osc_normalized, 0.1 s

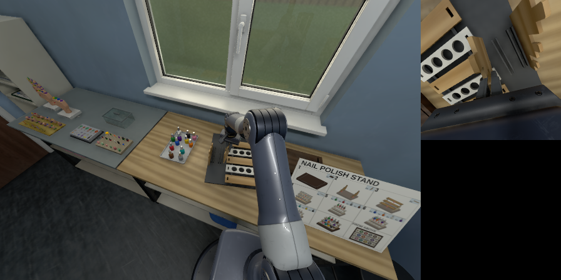R 586 259 97, 0 0 -100, 8 100 0, 5. Base. Camera 16 180 810, 63 21 -75, 32 -95 0

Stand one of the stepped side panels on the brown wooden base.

[0.018, -0.115, 0.006, 0.001, 0.000, -0.177, 1.00, 0.000, 0.000, 0.000]
